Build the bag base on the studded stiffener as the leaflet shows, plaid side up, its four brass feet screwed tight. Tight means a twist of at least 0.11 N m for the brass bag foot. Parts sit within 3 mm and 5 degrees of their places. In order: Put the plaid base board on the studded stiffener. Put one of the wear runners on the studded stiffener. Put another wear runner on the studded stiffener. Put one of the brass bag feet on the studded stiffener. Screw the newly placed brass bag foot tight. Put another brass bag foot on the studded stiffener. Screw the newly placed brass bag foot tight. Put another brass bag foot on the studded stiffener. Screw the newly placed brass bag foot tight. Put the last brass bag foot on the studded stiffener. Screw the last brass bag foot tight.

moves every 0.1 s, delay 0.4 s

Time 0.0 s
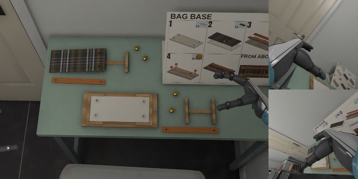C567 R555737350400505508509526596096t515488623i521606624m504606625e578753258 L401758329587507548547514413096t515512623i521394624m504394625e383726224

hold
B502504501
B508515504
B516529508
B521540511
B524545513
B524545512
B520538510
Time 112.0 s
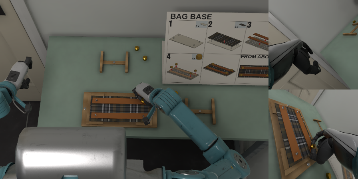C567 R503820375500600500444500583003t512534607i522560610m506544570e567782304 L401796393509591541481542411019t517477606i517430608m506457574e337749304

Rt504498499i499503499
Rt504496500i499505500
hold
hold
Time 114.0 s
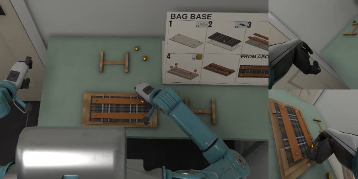C567 R503820375500600500445500583004t518532606i518560608m506544572e567782304 L401796393509591541481542411019t517477606i517430608m506457574e337749304

R500500499500522500500
R501500500500523499500m500500497
R501500500500523499500
R501500499500524500500m500500497
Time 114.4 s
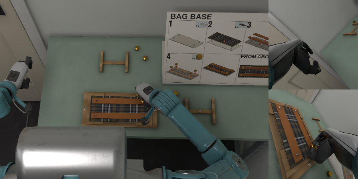C567 R503820375500600500452500588004t516533606i518560608m507544568e566783303 L401796393509591541481542411019t517477606i517430608m506457574e337749304

R501500499500524500500
R501500499500522500500
R501500499500514499500m500501499
R500500500500506499500
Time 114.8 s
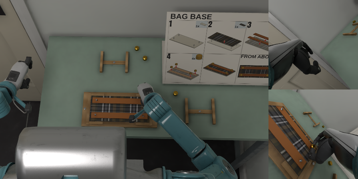C567 R503820374500600500483500599004t515533606i519560608m507544565e559788300 L401796393509591541481542411019t517477606i517430608m506457574e337749304

hold
hold
Rt504511495i502488494
Rt500501500i500499500
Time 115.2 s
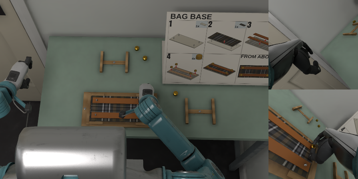C567 R504820374500600500509500600004t514533606i519560608m507544563e551792299 L401796393509591541481542411019t517477606i517430608m506457574e337749304

Rt500499500i500501500
Rt500498500i499502500
Rt500497500i500502500
Rt500497500i500502499
Rt500495501i500504499
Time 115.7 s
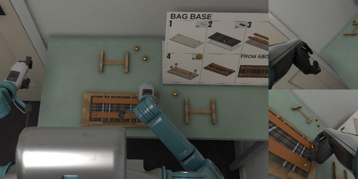C567 R504820374500600500509500600005t514533607i519561609m507545563e550793299 L401796393509591541481542411019t517477606i517430608m506457574e337749304

Rt501498500i499504500m500499503
Rt502499500i499502500m500499507
Rm500498507
Rt502500500m500500506
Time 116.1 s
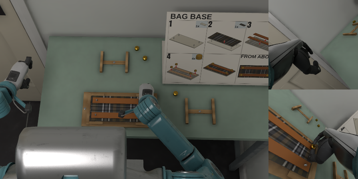C567 R504820374500600500510500600009t514529607i519563608m507545563e550793299 L401796393509591541481542411019t517477606i517430608m506457574e337749304

Rm500500505
hold
hold
R500490500t500496500i499504500
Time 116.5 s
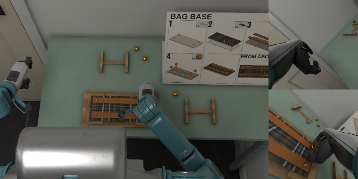C567 R504820374500600500510500600012t516527607i518566608m507543570e550793299 L401796393509591541481542411019t517477606i517430608m506457574e337749304

R500478501
R501471510503500501500
R502472521507500502500
R504478533511500502500
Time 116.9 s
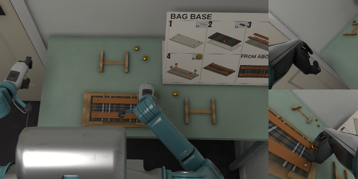C567 R504820374500600500510500600012t517527607i518566608m507543574e550793299 L401796393509591541481542411019t517477606i517430608m506457574e337749304

R505486542513501502500
R505495547512501502500e500493516
R505503548508501501500
R505511549499501500500
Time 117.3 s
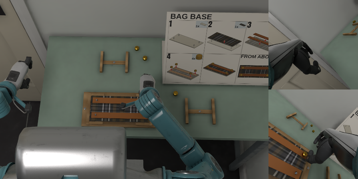C567 R504808381498600507510493599018t517524607i517570608m507543574e549791304 L401796393509591541481542411019t517477606i517430608m506457574e337749304

R504517548491500499500
R503519542489500498500
R503519535490501498500
R502515525493501499500
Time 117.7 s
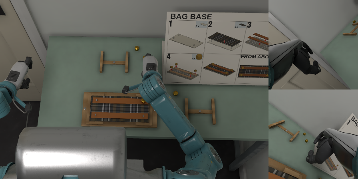C567 R507807401497598520511480597018t517523607i517570608m507543574e549788311 L401796393509591541481542411019t517477606i517430608m506457574e337749304

R501510517496500500500
R500506510497500500500
R501504507498500499500
R500502504
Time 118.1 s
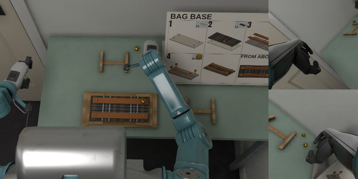C567 R508815418500600505512495599018t517524607i517570608m507543574e541781326 L401796393509591541481542411019t517477606i517430608m506457574e337749304

R500502502
R500501501500500500500
hold
hold
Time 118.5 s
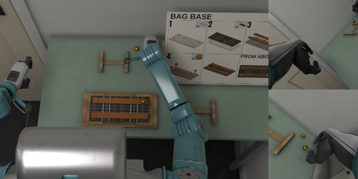C567 R509817422500600500512500599018t517524607i517570608m507543574e537777331 L401796393509591541481542411019t517477606i517430608m506457574e337749304

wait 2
R496507500
R492515501
R493518501
R496515500
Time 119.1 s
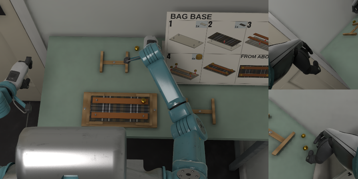C567 R508817422500600500512500599018t517524607i517570608m507543574e537777332 L401796393509591541481542411019t517477606i517430608m506457574e337749304

R499511499
R500507500
R500504500
hold
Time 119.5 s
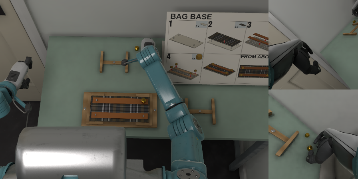C567 R506823422500600500512500599018t517524607i517570608m507543574e534777332 L401796393509591541481542411019t517477606i517430608m506457574e337749304

hold
R501500500
hold
hold
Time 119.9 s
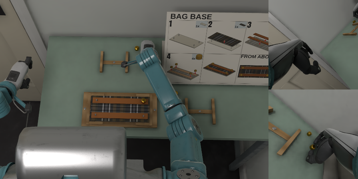C567 R506826422500600500512500599018t517524607i517570608m507543574e534778331 L401796393509591541481542411019t517477606i517430608m506457574e337749304

Rt501505500i501495500
hold
Ri501495500
Ri500495500
Rt500502500i501495500
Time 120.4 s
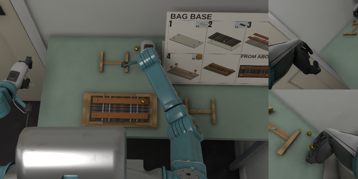C567 R506826422500600500512500599018t517524607i517570608m507543574e534778331 L401796393509591541481542411019t517477606i517430608m506457574e337749304

Ri501495500
Rt500503500i501495500
Ri500499500
Rt500501498i500498498
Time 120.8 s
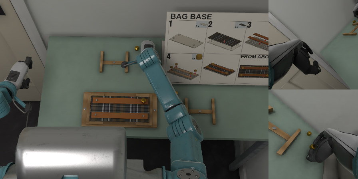C567 R506826422500600500512500599009t518529607i518563608m507543574e534778331 L401796393509591541481542411019t517477606i517430608m506457574e337749304

Rt500503497i500496497m500500497
Rt501505497i501494496
Rm500500497
Rt500505498i501493497m500500497
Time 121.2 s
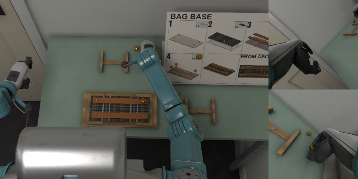C567 R506826422500600500512500599006t518530607i518560609m507543574e534778331 L401796393509591541481542411019t517477606i517430608m506457574e337749304

Rm500500497
R500494500m500500497
R500483500m500500497
R499472499
